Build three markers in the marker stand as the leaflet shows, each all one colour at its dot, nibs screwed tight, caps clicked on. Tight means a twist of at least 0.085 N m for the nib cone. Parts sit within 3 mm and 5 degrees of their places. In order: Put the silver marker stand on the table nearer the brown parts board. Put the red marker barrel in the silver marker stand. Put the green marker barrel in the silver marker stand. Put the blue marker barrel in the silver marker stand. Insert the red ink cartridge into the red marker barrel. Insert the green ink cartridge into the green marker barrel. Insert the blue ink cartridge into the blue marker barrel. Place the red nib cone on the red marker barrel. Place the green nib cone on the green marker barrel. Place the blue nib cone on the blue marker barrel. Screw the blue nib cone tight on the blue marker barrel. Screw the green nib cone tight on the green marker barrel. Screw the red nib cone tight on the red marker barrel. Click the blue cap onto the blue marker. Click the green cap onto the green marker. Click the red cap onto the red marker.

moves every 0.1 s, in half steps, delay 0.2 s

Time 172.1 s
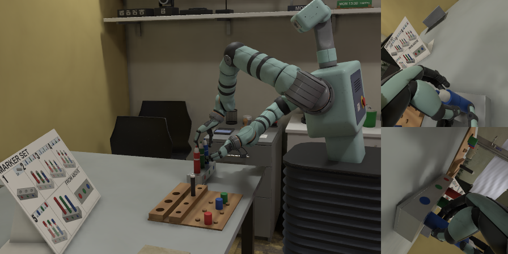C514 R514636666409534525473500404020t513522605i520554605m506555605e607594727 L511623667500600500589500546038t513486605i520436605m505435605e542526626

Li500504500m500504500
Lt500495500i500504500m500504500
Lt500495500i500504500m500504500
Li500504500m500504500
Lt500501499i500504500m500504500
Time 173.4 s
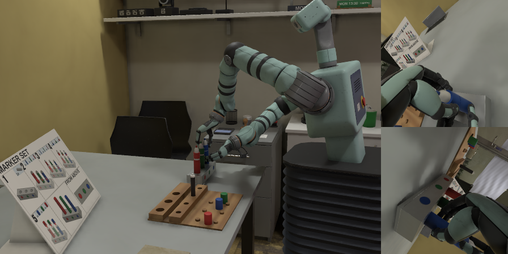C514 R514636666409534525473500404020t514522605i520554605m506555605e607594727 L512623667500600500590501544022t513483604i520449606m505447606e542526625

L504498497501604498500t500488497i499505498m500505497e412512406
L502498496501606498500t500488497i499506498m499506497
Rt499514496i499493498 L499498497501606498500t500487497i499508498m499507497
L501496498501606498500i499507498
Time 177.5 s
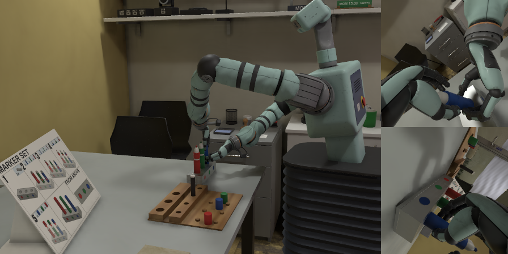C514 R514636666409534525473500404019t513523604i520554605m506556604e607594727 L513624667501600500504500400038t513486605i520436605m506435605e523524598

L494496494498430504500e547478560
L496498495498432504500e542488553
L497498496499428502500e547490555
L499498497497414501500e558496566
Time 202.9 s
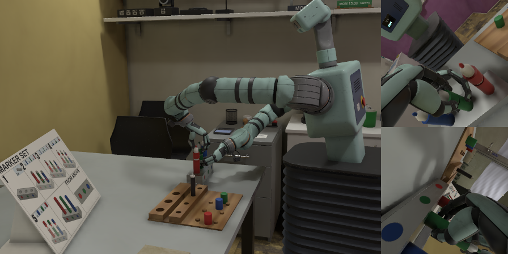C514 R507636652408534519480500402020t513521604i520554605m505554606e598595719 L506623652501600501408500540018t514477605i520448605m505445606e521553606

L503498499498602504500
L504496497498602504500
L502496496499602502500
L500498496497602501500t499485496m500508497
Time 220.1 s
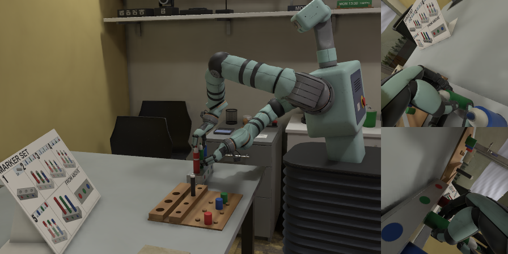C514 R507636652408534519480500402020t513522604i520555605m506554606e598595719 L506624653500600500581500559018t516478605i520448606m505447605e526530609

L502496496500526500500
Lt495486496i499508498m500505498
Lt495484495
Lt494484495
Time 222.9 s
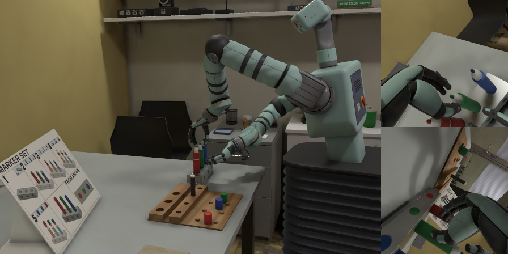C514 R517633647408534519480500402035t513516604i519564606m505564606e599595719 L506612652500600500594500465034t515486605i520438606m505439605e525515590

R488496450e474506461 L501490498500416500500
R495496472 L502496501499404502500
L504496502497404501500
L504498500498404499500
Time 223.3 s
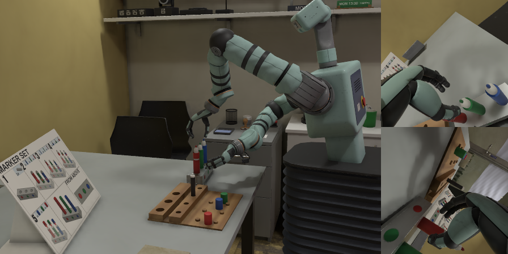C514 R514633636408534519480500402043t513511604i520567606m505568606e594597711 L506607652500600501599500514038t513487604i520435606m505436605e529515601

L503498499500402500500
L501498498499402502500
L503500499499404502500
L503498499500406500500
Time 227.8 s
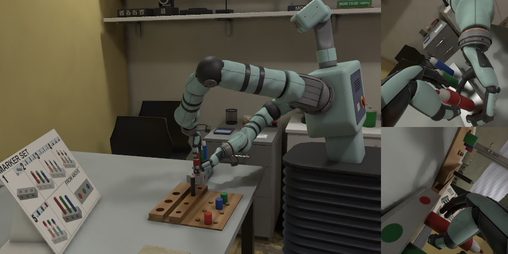C514 R503636638408534519480500402043t513511604i520567606m505568606e590596707 L503623639500600500481500402038t513487604i520435606m505436605e516534562

hold
L502496501
R504496502
L502496501
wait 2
L504496500
R504496500
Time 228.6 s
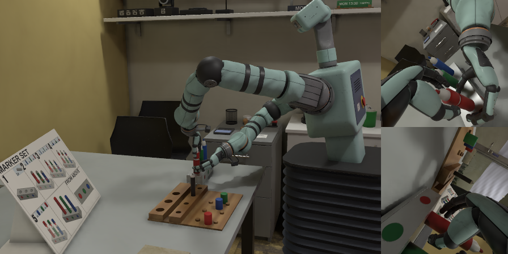C514 R503636638408534519480500402043t513511604i520567606m505568606e591596708 L502622639500600500481500402038t513487604i520435606m505436605e516534562

L504496500
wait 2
Rt500503501i500497500m500497500 Lt500496500i500504500m500502501
Rt500506501i500495500m500494500 Lt500494500i500506500m500504501
Rt500505500i500495500 Li500506500m500505500
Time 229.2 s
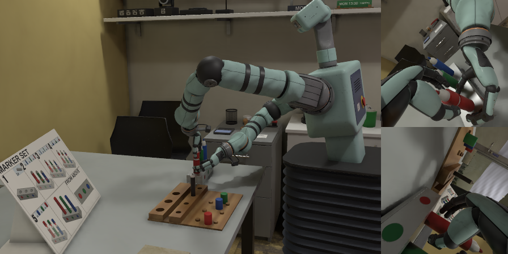C514 R504636638408534519480500402043t513511604i520567606m505567606e591596708 L503622639500600500481500402037t513486604i520436606m505436605e516533562

Rt500505500i500494500m500494500 Lt499495500i500506500m500506500
Rt500505500i500494500m500494500 Lt499496500i500506500m500506500
Ri500494500m500494500 Lt500496500i500506500m500505500
Rt500505500i500494500m500494500 Lt500496500i500506500m500506500
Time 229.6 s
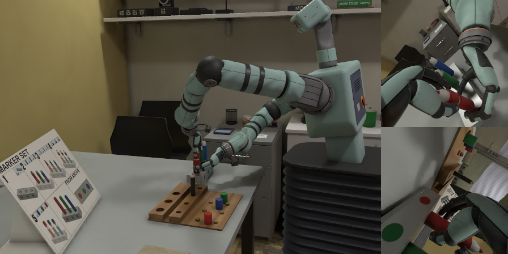C514 R504636638408534519480500402029t513518605i520560606m505560606e591596708 L503622639500600500481500402024t513480605i520443606m505442606e516533562

Rt500506500i500494500m500494500 Lt500501500m500506500
Rt500503500i500494500m500496500 Lt500495499i499503499m500503499
Rt500506498i500497498m500497498 Lt501488497i499505498m500504498
Rt501512497i499494498m500495497 Lt502484496i499505498m500504497
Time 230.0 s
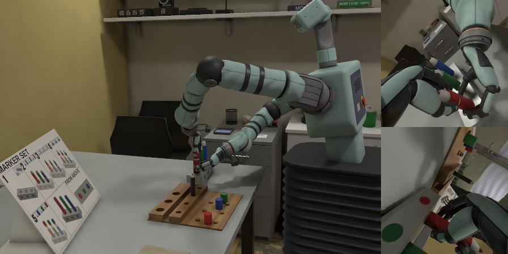C514 R504636638408534519480500402022t513521605i520555606m506555606e591596708 L503622639500600500481500402021t512480605i520447606m505446606e516533562

Rt501517495i499493497m499493496 Lt501488497i499505498m500504498
L503496499500508500500
Ri499492497m499492497 L503496499500544500500
Ri498491498 L502496501500582500500i499506498
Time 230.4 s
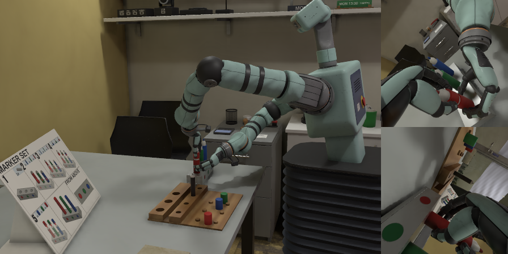C514 R503636638408534519480500402020t513522605i520555605m505555605e591596708 L503622638500600500478500402019t513478604i520447605m505445605e516534562

L502498501500598500500t500488497i499507498m500505498
L502498501500600500500t500487496m500506497
L504496502500600500500t501486496i498508498
L504498500499602502500
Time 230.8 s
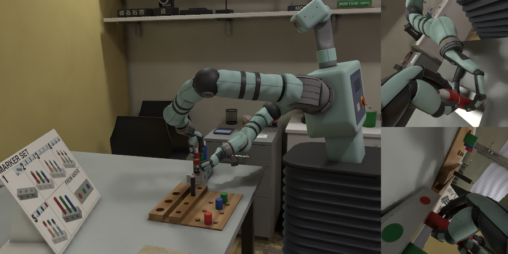C514 R503636638408535519480500402020t513522605i520555606m505555605e591596708 L502622638500600500421500438019t513477604i521447605m505446605e514544570

R504496500 L504498502497602501500e511512604
L504496502497602501500
L504496502499602502500
L504496500499602502500
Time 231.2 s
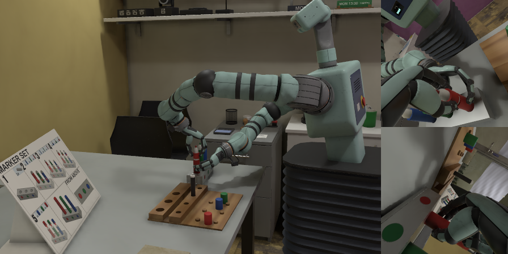C514 R503636638408534519480500402020t513522604i520555606m505555605e591596708 L503622638500600501401500512018t513477604i520446606m505445605e515546589

L503496499497602501500
L502496501496602503500
L504496502498602504500
L503496499499602502500e523464533
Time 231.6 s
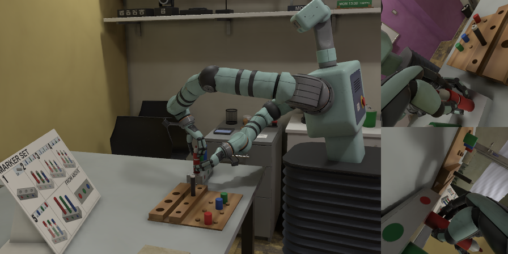C514 R503636638408534519480500402020t513522605i520555606m505555605e591596708 L502623638500600500437500578018t513477604i520446606m505445605e520543603

L501496498499602502500
L501496498499602502500
L503496499499600502500
L503496499500598500500
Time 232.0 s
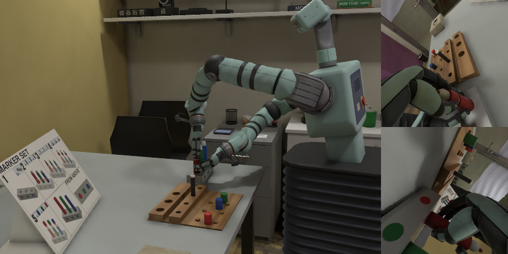C514 R504636638408534519480500402020t513522605i520555606m505555605e591596708 L502623638500600500512500599018t513477604i520446606m505445605e524533607

L501496498500598500500
L501496498499598502500t500486496i499508497
L501498498499598502500e492478461
L501498498500598500500
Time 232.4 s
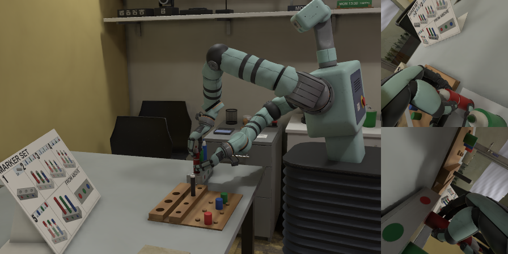C514 R503636638408534519480500402020t513522604i520555606m505555605e591596707 L502623638500600500578500563018t513477604i520447606m505446605e526524603

L501496498500598500500e483488439
L501496498500600500500e478500424
L501498498501600498500e471516402
L501498498501592498500e467538384
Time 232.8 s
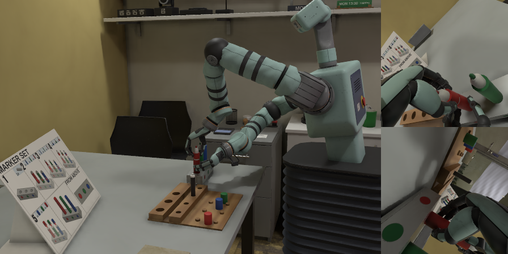C514 R504636638408534519480500402020t512522604i520555606m505555605e591596708 L503623638500600499599500490018t512477604i520447605m505446605e522521589

L499496497502556501500
hold
hold
hold
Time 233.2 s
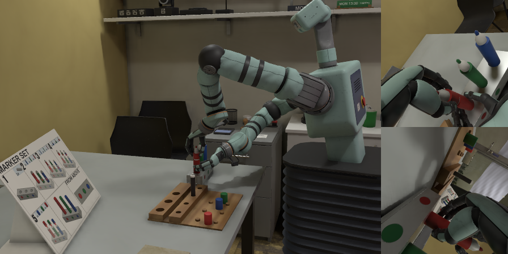C514 R503636638408535519480500402020t512522604i520555606m505555605e591596708 L503623638500600500585500447018t512477604i520447605m505446605e518525574

hold
hold
L500496500t500493498i500504499m500503499e496512495
L500494500t500499500i500500501m500501500e496512491
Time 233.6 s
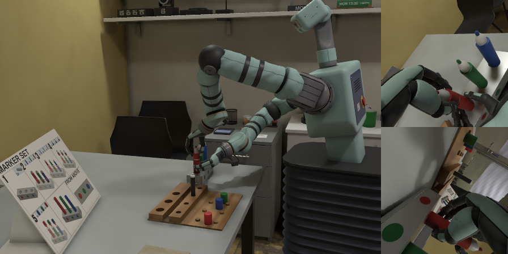C514 R503636638408534519480500402020t512522604i520555606m505555605e591596708 L502623638500600500585500448018t512477604i520447605m505446605e518526574

Lt500501500i500499500m500499500e496512491
L502496501500494500500t500501500i499498500m500498500
L502498501500458500500t500501500i500498500m500497500
L503500499500418500500t500502500i500497500m500497500
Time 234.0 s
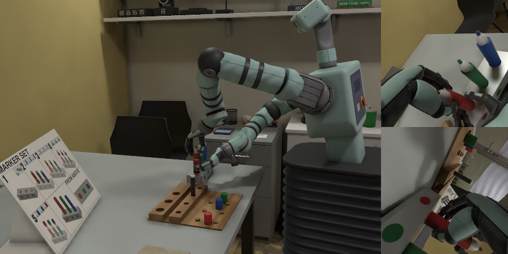C514 R503636638408534519480500402020t512522604i520555606m505555605e591596708 L502622638500600500586500450022t513480605i520445606m506445605e517528572

L504498502499402502500t500507500i500491500m500492500
L504496502499398502500t500508499
L504496500499398502500
L504496500500398500500t500501500
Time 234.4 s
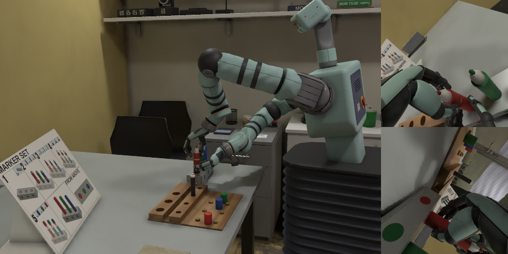C514 R504636638408534519480500402020t513522605i519555606m505554605e591596708 L502623638500600500599500517035t512486604i520438606m506438605e518530586

L504498500500400500500
L503498499499400502500
L503496499499400502500
L504496500500400500500t500499500m500499500
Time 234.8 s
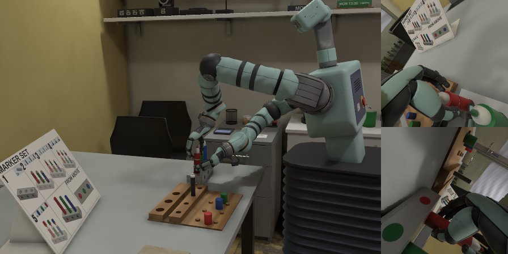C514 R504636638408534519480500402020t513522605i519555606m505554605e591596708 L502623638500600500558500582038t512487604i520436606m506436605e519535597

L504498500500400500500
L502498501500400500500
L500498500500402500500
L501498498500402500500
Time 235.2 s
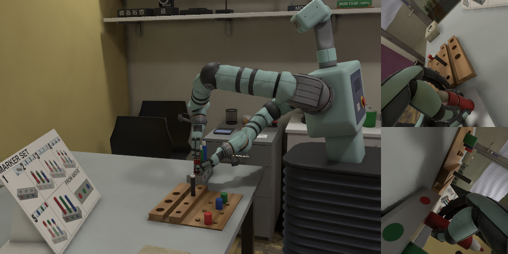C514 R504636638408534519480500402020t513522605i519555606m505554605e591596708 L502623638499600500483500598038t512486604i520436606m506435605e519544601

L504498497502402501500
L504496497502402501500
L501496498503402499500
L503498499503402499500e483542431
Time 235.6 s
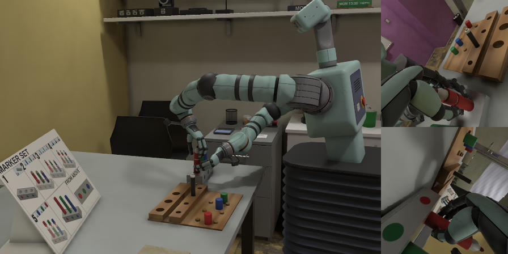C514 R504636638408534519480500402020t513522605i519555606m505554605e591596708 L503623638499600499419500558038t512486604i520436606m506435605e516552595

L504498497500402500500
L504498497500402500500
L503498499502400501500
L503496499504400502500
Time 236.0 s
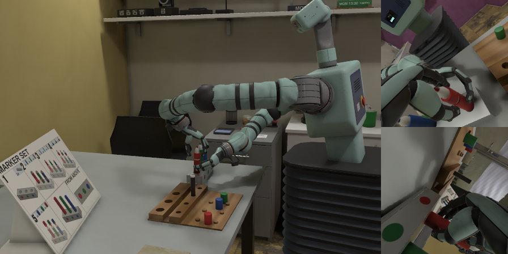C514 R504636638408534519480500402020t513522605i519555606m505554605e591596708 L503623638500600499401500486038t512486604i520436606m506435605e513559578

L503496499504400502500
L504496502502400501500
L504496502502400501500
L505496503504406502500
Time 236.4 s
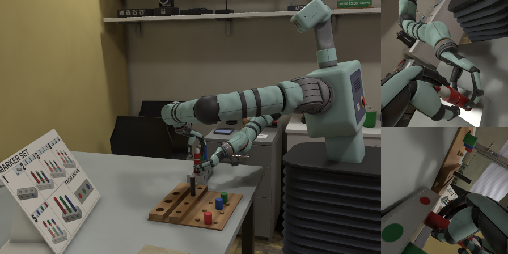C514 R504636638408534519480500402020t512522605i519554606m505554605e591596708 L502623638500600498440499420038t512486604i520436606m506435605e515563557

L507494504505444503500
hold
L504498502502498501500
hold
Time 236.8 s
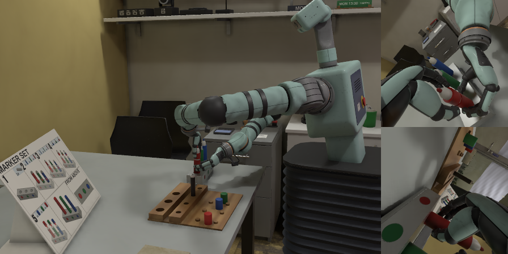C514 R504636638408534519480500402020t512522605i519555606m505554605e591596708 L503623638500600500481500402038t512486604i520436606m506435605e517561549

Ri499490497m501493498
Lt500497500i500504500m500502500
Lt500495500i500506500m500504500
hold
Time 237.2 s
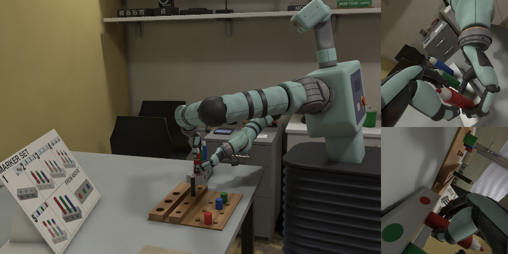C514 R504636638408534519480500402020t512522605i520554606m506554606e591596708 L503623639500600500481500402037t512486604i520436606m506435605e517562548

Lt500496500i500506500m500504500
Lt500496500i500506500m500504500
Lt500496500i500506500m500504500
Lt500496500i500506500m500504501
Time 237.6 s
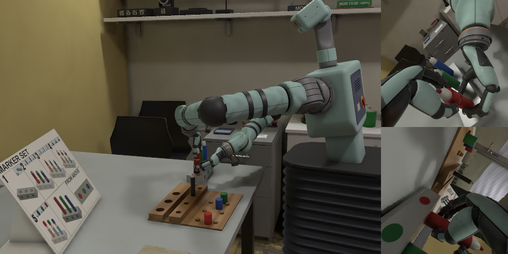C514 R504636638408534519480500402020t512522605i520554606m506554606e591596708 L503623639500600500481500402027t513481604i520443606m506440605e517562548

Lt500501500i500501500m500504501
Lm500505500
L504496500m500506500
L505496498500508500500m500506500
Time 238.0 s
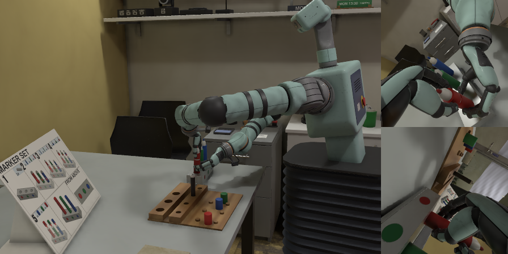C514 R504636638408534519480500402020t512522605i520554606m506554606e591596708 L503623639500600500481500402023t512481605i520446606m505445606e517562548

L504498497499544502500m500505500
L503498499497582501500t501495499i500504499m500502499
L504498500498598499500t501490498i499507498m500503497
Rt503514496m499492496 L504498500500600500500t501485497i499509498m500505497
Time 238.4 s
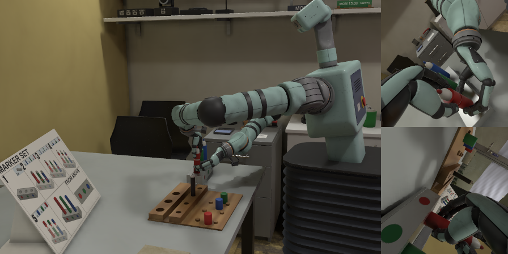C514 R504636638408534519480500402019t512522604i520554606m506555606e591596708 L503623638499600499450499413021t512481604i520446606m505449606e515563554

L502496501500600500500t501485496i498509497m499506497
L502496501499602502500
L503498499499602502500i498510497m499507497
L503496499499602502500m500507497
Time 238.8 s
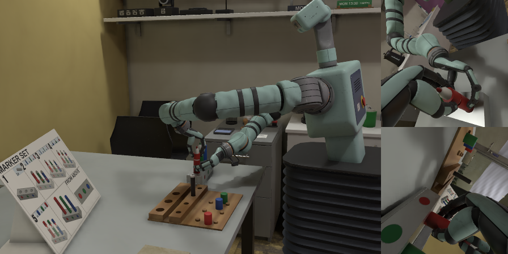C514 R503636638408534519480500402020t512523604i520555606m506555606e591596707 L503623638500600501404500473018t512478604i520446606m505449605e513561573

L503496499499602502500t502488497
L503496499498600504500
L500496500498600504500
L501496498497602501500t502489497m500506498
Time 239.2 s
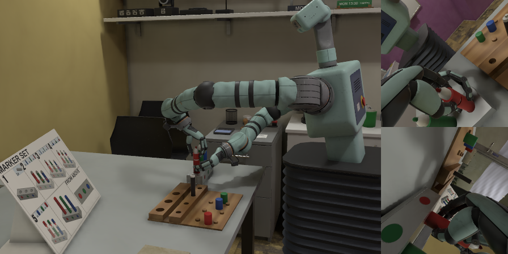C514 R503636638408534519480500402020t513523604i520555606m506555606e591596707 L503623638500600501413500549018t512478604i520446606m505449605e515554592

L503496499499602502500t502487497
L503496499499602502500
L503496499499600502500
L501496498499600502500
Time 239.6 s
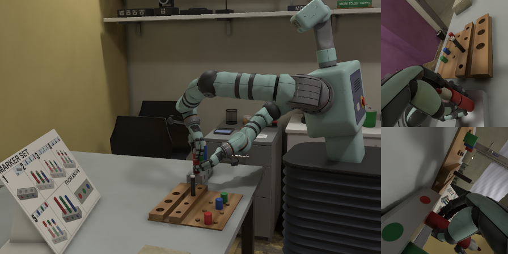C514 R503636638408534519480500402020t513522604i520555606m506555606e591596707 L503623638500600500464500593018t512479604i520446606m505449605e518548599

L501496498500598500500
L503496499500598500500
L500496500500598500500
L500496500500598500500
